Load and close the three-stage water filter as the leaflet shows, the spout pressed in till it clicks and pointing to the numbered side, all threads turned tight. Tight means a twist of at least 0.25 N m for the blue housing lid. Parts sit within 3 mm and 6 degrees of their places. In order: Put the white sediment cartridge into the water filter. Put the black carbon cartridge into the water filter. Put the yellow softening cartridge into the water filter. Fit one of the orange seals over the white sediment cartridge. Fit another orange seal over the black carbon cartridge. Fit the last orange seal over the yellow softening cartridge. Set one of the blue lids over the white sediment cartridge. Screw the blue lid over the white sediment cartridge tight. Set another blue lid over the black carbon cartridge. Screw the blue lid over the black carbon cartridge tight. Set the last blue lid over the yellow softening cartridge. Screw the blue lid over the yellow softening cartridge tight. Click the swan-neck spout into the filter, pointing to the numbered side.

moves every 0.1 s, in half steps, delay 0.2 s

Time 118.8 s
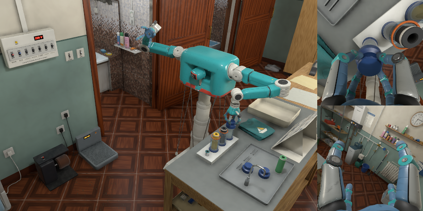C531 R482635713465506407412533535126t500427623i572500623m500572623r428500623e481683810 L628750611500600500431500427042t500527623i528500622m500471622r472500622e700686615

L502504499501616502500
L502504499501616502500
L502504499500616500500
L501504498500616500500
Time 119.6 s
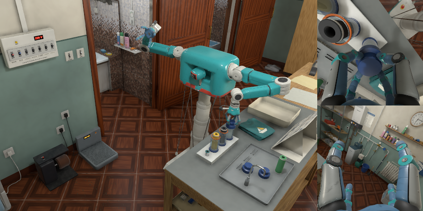C531 R482635713465506407412533535126t500427623i572500623m500572623r428500623e481683810 L628751612500600500431500572042t500527623i528500622m500471622r472500622e699683614

L499504498501618502500
L499504498502616501500
L499504498502616499500
L499502498501618502500
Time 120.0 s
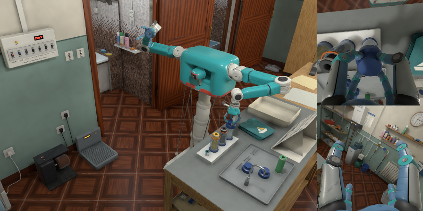C531 R482635713465506407412533535126t500427623i572500623m500572623r428500623e481683810 L629751612500600500521500598042t500527623i528500622m500471622r472500622e699681614

L499502498501618502500
L498502499501610502500
L498502499500568500500
L498502499500526500500
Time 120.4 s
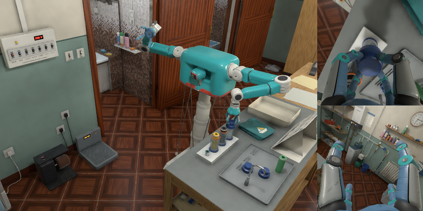C531 R482635713465506407412533535126t500427623i572500623m500572623r428500623e481683810 L629751612500600500588500548042t500527623i528500622m500472622r472500622e699680614

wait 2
Lt500485494i479500492m500521492r520500492
Lt500495498i493500498m500508498r507500498
Lt500501500i501500500m500499500r499500500
Lt500502500i502500500m500498500r498500500
Lt500502500i503500500m500497500r497500500
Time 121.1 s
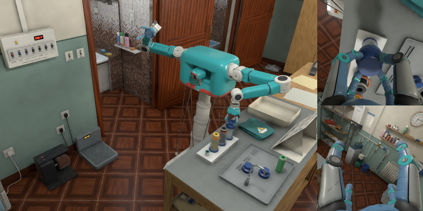C531 R482635713465506407412533535126t500427623i572500623m500572623r428500623e481683810 L629751612501600500596500529042t500527623i528500623m500472622r472500622e698680614

Lt500502500m500497500
Lm500499500r499500500
hold
L502498501500492500500
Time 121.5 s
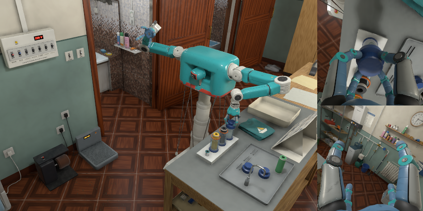C531 R481635713465506407412533535126t500427623i572500623m500572623r428500623e481683810 L628751611500600500596500529049t500531623i531500623m500468623r469500622e698680614

L502498501500452500500
L500498500500410500500
L500498500500390500500t500501500i501500500m500499500r499500500
L500498500500386500500e500512500
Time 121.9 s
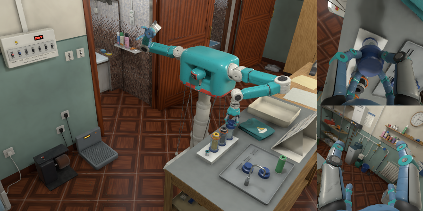C531 R481635713465506407412533535126t500427623i572500623m500572623r428500623e481683810 L628751611500600500590500543050t500532623i532500623m500468623r468500622e698680614

L501498502500386500500t500501500
L502498501499386498500
L502496501499386498500
L500496500500386500500
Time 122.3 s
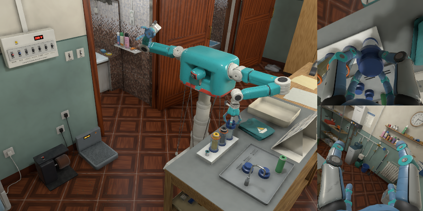C531 R481635713465506407412533535126t500427623i572500623m500572623r428500623e481683810 L628751611500600500538500593052t500533623i532500623m500468623r468500623e699682614

L501498502500386500500
L501498502499386498500
L500498500499386498500
L502498499500386500500
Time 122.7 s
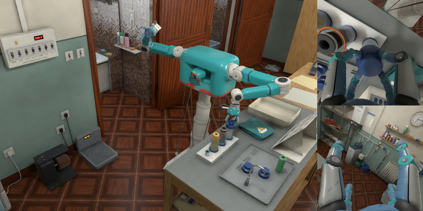C531 R481635713465506407412533535126t500427623i572500623m500572623r428500623e481683810 L628751611500600500455500589052t500533623i533500623m500467623r468500623e699683614

L502496501500386500500
L501496502499388498500e502512499
L501498502499386498500
L500498500498386499500
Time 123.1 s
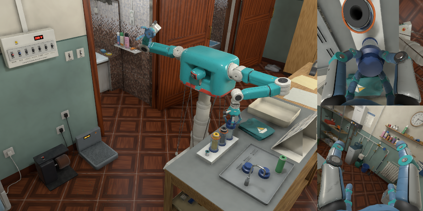C531 R481635713465506407412533535126t500427623i572500623m500572623r428500623e481683810 L628751611500600501401500513052t500533623i533500623m500467623r468500623e700683614

L501498502499386498500
L502498501500386500500
L502498499500386500500
L500496500499386498500
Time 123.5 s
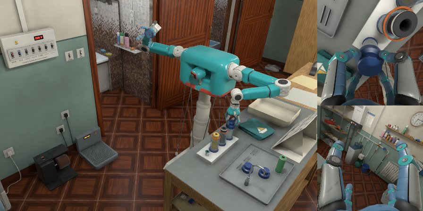C531 R481635713465506407412533535126t500427623i572500623m500572623r428500623e481683810 L628751612500600500418500442052t500533623i533500623m500467623r468500623e700686614

L500496500499386498500
L501498502499386498500
L502498501499386498500
L500496500500386500500
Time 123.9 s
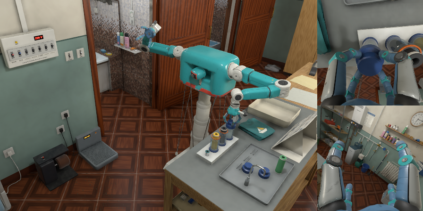C531 R481635713465506407412533535126t500427623i572500623m500572623r428500623e481683810 L628751611500600500501500400052t500533623i533500623m500467623r468500623e700687615

L500498500500386500500
L501498502499394498500
L502498501499434498500
L502498499500476500500
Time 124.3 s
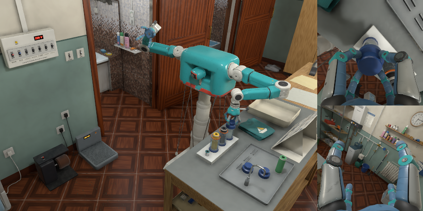C531 R481635713465506407412533535126t500427623i572500623m500572623r428500623e481683810 L628751612500600500577500436052t500533623i533500623m500467623r468500623e700690615

L500498500
hold
Lt500496500i497500500m500503500r503500500
Lt500495500i496500500m500504500
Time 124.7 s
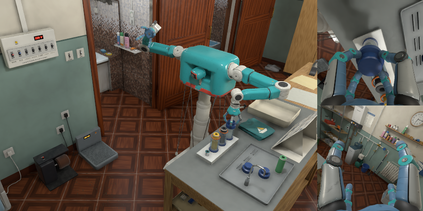C531 R482635713465506407412533535126t500427623i572500623m500572623r428500623e481683810 L629751612500600500592500461052t500533623i533500623m500467623r468500623e700691615

Lt500495500i496500500r504500500
Lt500500501i496500500m500504500r504500500
Lt500501500i496500501m500504501r504500501
Lt500495498i495500499m500504499r504500499
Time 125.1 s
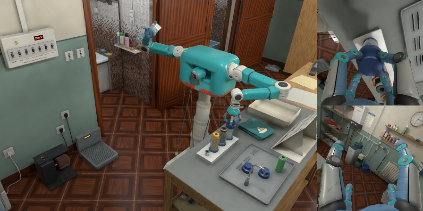C531 R482635713465506407412533535126t500427623i572500623m500572623r428500623e481683810 L628751612500600500592500461046t500530624i529500623m500471623r470500623e700691615

Lt500486495i485500494m500514494r515500494
Lt500480492i475500488m500524488r525500488
L500498500500508500500t500480491i473500486m500527487r527500487
L501496502500548500500i474500487m500526488r526500488
L501496502501590502500t500481492
L500496500501610502500
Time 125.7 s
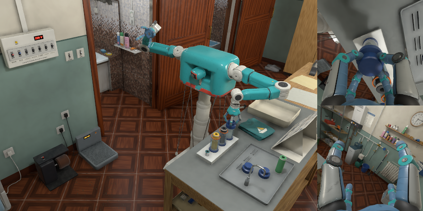C531 R481635713465506407412533535126t500427623i572500623m500572623r428500623e481683810 L628751612500600500591500459042t500527623i527500623m500473622r472500622e700691615

L500496500501614502500
L501496502501614502500
L501496502501616502500
L501496502500614500500
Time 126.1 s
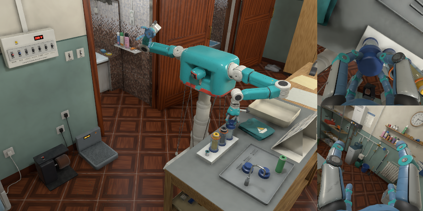C531 R481635713465506407412533535126t500427623i572500623m500572623r428500623e481683810 L629751612500600500538500408041t500527623i527500622m500473622r472500622e700688615

L501496502500614500500
L501496502501616502500
L501496502501614502500
L501496502501614502500e501500502
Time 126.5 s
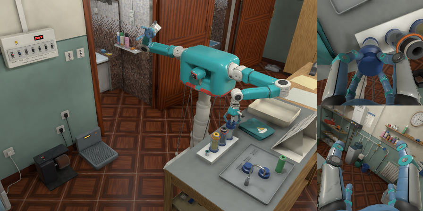C531 R481635713465506407412533535126t500427623i572500623m500572623r428500623e481683810 L629751612501600500455500411041t500527623i527500622m500473622r472500622e700686614

L501496502502614501500
L501496502502614499500
L501496502500614500500
L501496502501614502500
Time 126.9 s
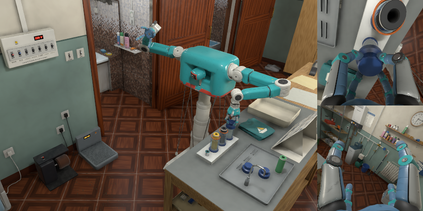C531 R482635713465507407412533535126t500427623i572500623m500572623r428500623e481683810 L629751612500600500403500476041t500527623i527500622m500473622r472500622e700685615

L501496502501614502500
L501496502501614502500i474499488r526499488
L501496502500616500500i474499488r526499488
L501496502500616500500i474499488r526499488
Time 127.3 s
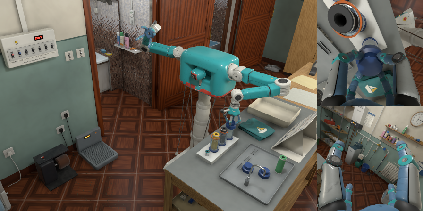C531 R482635713465506407412533535126t500427623i572500623m500572623r428500623e481683810 L628751612500600500419500558041t500527623i527500622m500473622r472500622e700684615

L501498502502614499500i474498488r526498488
L501498502502614499500i474498488r526498488
L501496502501614502500i474498488r526498488
L502496501501614502500i474498488r526498488
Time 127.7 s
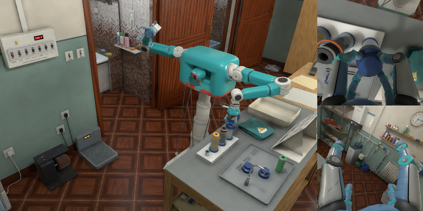C531 R482635713465506407412533535126t500427623i572500623m500572623r428500623e481683810 L628751612500600500481500598041t500527623i527500622m500473622r472500622e699683614

L501496502500614500500i474498488r526498488
L501496502500614500500i474498488r526498488
L501496502500608500500i474498488r526498488
L501496502500568500500i474498488r526498488
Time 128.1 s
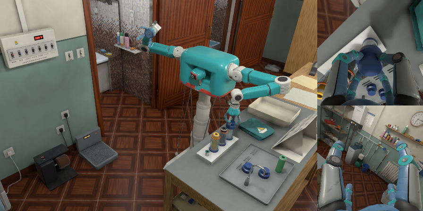C531 R481635713465506407412533535126t500427623i572500623m500572623r428500623e481683810 L628752612500600500562500579041t500527623i527500622m500473622r472500622e699681614

Li474498488r526498488
Li474498488r526498488
L501496502500500500500i474498488r526498488
Lt500485494i480498492m500520492r520498492
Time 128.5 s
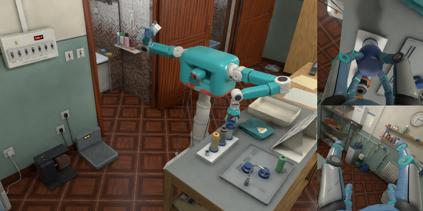C531 R481635713465506407412533535126t500427623i572500623m500572623r428500623e481683810 L628752612500600500596500528041t500527623i527500622m500473622r472500622e699681614

Lt500495498i493499498m500507498r507499498
Lt500501500i501500500m500499500r499500500
Lt500502500i502500500m500498500r498500500
Lt500503500i503500500m500497500r497500500
L502498499
L502498499
Lt500501500i502500500m500499500
L500498500500494500500t500501500i502500500m500499500r499500500
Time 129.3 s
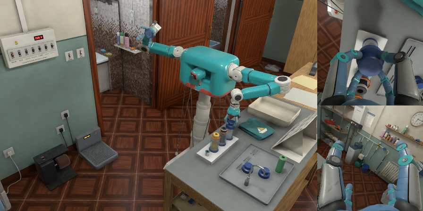C531 R481635713465506407412533535126t500427623i572500623m500572623r428500623e481683810 L629751612500600500596500528049t500531623i531500623m500469623r468500623e699680614

L500498500500458500500t500501500m500498500
L500498500500418500500
L501498502500400500500
L502498501499396498500
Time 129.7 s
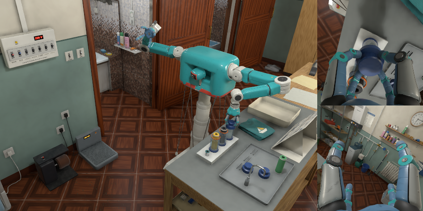C531 R481635713465506407412533535126t500427623i572500623m500572623r428500623e481683810 L628751612500600500591500541051t500532623i532500623m500468623r468500623e699681614

L502498501499396498500
L500498500500398500500
L500498500500398500500
L500498500499396498500
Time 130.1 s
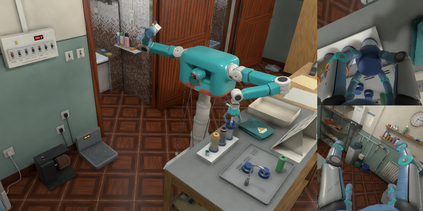C531 R481635713465506407412533535126t500427623i572500623m500572623r428500623e481683810 L629752612500600500537500593053t500533623i533500623m500467623r467500623e699681614

L500498500499398498500e504514499
L501498502500398500500
L502498501500396500500
L501496502498396499500
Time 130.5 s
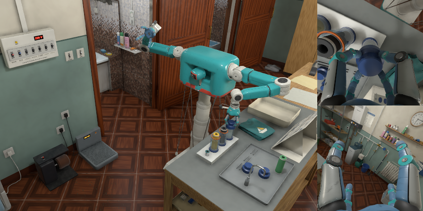C531 R481635713465506407412533535126t500427623i572500623m500572623r428500623e481683810 L628752612500600501453500588053t500533623i533500623m500467623r467500623e699683614

L500496500499398498500
L500498500500404500500
L502498499500440500500
L502498501500478500500
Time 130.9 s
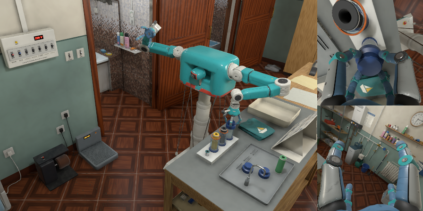C531 R481635713465506407412533535126t500427623i572500623m500572623r428500623e481683810 L628751612500600501405500531053t500533623i533500623m500467623r467500623e699684614

hold
hold
Lt500496500i496500500m500503500r504500500
Li495500500m500504500
Lt500496500m500504500r504500500
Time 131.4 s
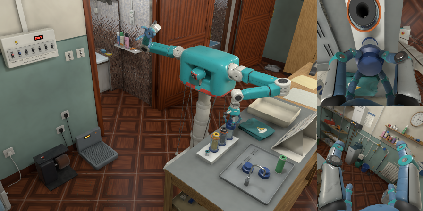C531 R481635713465506407412533535126t500427623i572500623m500572623r428500623e481683810 L629752612500600501401500513052t500533623i533500623m500467623r467500623e700684615

Li498500500m500504500r504500500
Lt500501500i501500500m500504500r499500500
Lt500497499i494500499m500504499r505500499
Lt500488496i483500494m500514495r515500494
Lt500481493i474500489m500524490r525500489
L500498500500508500500t500480491i472500486m500526487r527500487
L500498500500542500500t500481492i473500487m500526488
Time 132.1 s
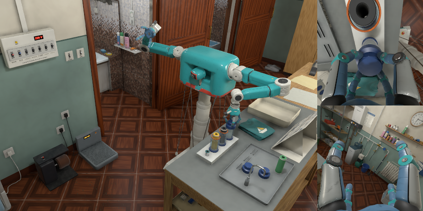C531 R482635713465506407412533535126t500427623i572500623m500572623r428500623e481683810 L629752612500600500401500513044t500529623i529500623m500472623r472500623e700684615

L501498502500578500500
L501496502500594500500
L500496500501598502500
L501498502501598502500
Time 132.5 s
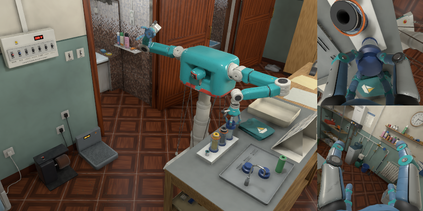C531 R482635713465506407412533535126t500427623i572500623m500572623r428500623e481683810 L629752612500600500409500542042t500527623i528500623m500472622r473500622e699684614

L501498502501598502500
L501498502500598500500
L501498502500598500500
L501498502501598502500
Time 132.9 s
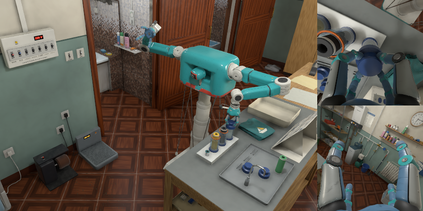C531 R482635713465506407412533535126t500427623i572500623m500572623r428500623e481683810 L629752612500600500462500592042t500527623i528500623m500472622r473500622e699682614

L501498502501598502500
L501498502500598500500
L501498502500592500500
L501498502501562502500
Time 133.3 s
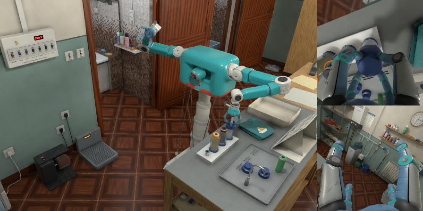C531 R481635713465506407412533535126t500427623i572500623m500572623r428500623e481683810 L629752612500600500541500591041t500527623i528500623m500472622r473500622e699681614

hold
hold
hold
L500494500t500490496i486500495m500514495r514500495
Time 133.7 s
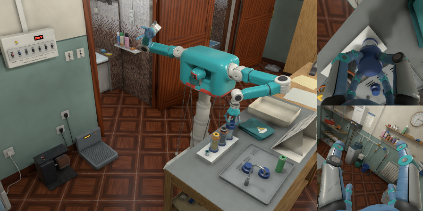C531 R482635713465506407412533535126t500427623i572500623m500572623r428500623e481683810 L629752612500600500568500573042t500527623i528500623m500472623r472500622e699680614

L500490500t500501500i499500500m500501500r501500500
L500474500t500501500i501500500m500499500r499500500e501484504
L502456499500506500500t500502500i502500500m500498500r498500500
L502442493499488498500t500503500i503500500m500497500r497500500e503462510
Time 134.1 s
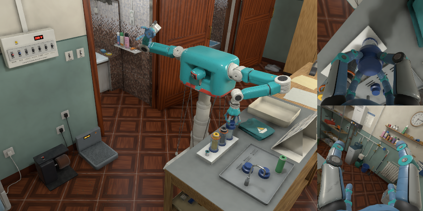C531 R482635713465506407412533535126t500427623i572500623m500572623r428500623e481683810 L629752612500600500568500573044t500529623i529500623m500471623r472500623e699680614

L504438482499468498500t500507500i507500500m500492500r492500500e511496510
L507460463500448500500t500509500i510500500m500490500r490500500e512510507
L510488446500432500500t500507500e505502503
L511508439500426500500t500504500e498488501
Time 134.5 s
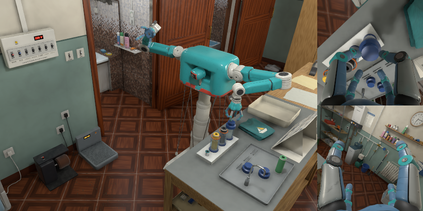C531 R481635713465506407412533535126t500427623i572500623m500572623r428500623e481683810 L629740610500600500561500579052t500533623i533500623m500467623r468500623e700674616

L510520437500426500500t500502500e493492496
L511526439500426500500e491512490
L509526440500426500500e494534487
L509526440499426498500
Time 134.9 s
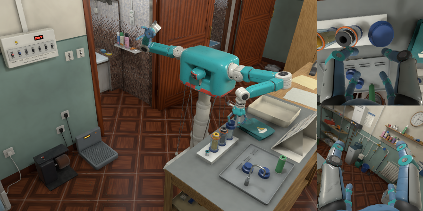C531 R481635713465506407412533535126t500427623i572500623m500572623r428500623e481683810 L631742595500600500504500600067t500540623i540500623m500460623r460500623e699673616

L509526440498426499500
L509526440498426499500
L509526440498426501500
L509526440498426501500
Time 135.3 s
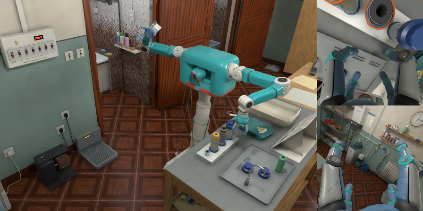C531 R481635713465506407412533535126t500427623i572500623m500572623r428500623e481683810 L633747583500600500456500590067t500540623i540500623m500460623r460500623e698682613

L511526439500424500500
L511526439500424500500
L509526440499426498500
L509526440498426499500
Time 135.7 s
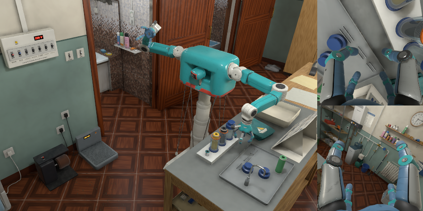C531 R481635713465506407412533535126t500427623i572500623m500572623r428500623e481683810 L635754570500600500414500552067t500540623i540500623m500460623r460500623e695691610

L509526440498426499500
L509526440498426501500
L509524440498426501500
L509526440499426498500
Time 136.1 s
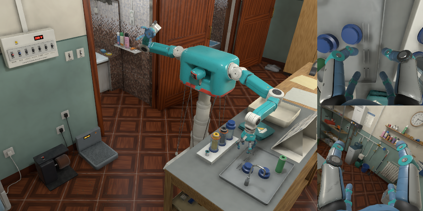C531 R481635713465506407412533535126t500427623i572500623m500572623r428500623e481683810 L638761555500600500400500490067t500540623i540500623m500460623r460500623e688700607

L509526442500428500500
L508534452498434501500
L506538467498444499500
L502526485498468499500
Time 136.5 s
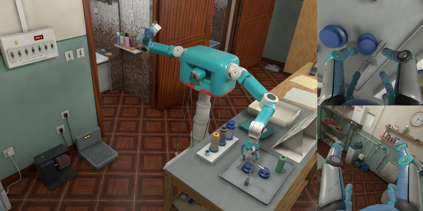C531 R481635713465506407412533535126t500427623i572500623m500572623r428500623e481683810 L640767542499600500421500439067t500540623i540500623m500460623r460500623e679706604

L501506496
hold
hold
L504516499t500496500i496500500m500504500r504500500
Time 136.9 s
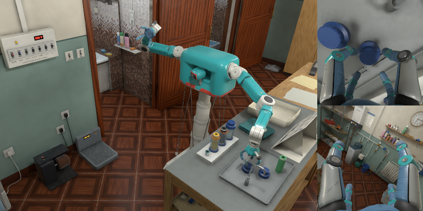C531 R481635713465506407412533535126t500427623i572500623m500572623r428500623e481683810 L640772539500600500435500424067t500540623i540500623m500460623r460500623e674709602

L505534497t500495500i495500500m500505500r505500500
L504538499502500499500t500495500i495500500
L502532501t500495500i495500500m500505500r505500500
L500516500t500495500i495500500m500505500r505500500
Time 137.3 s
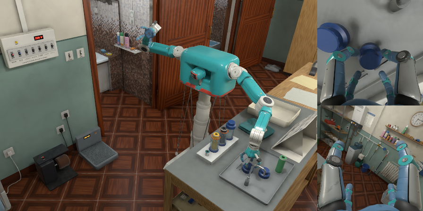C531 R481635713465506407412533535126t500427623i572500623m500572623r428500623e481683810 L641777538500600500434500424060t500537623i537500623m500463623r463500623e673711603

Lt500495500i495500500m500505500
Lt500495500i495500500m500505500r504500500
L502498501t500495500i495500500m500505500r504500500
L502498501t500495500i495500500m500505500r504500500
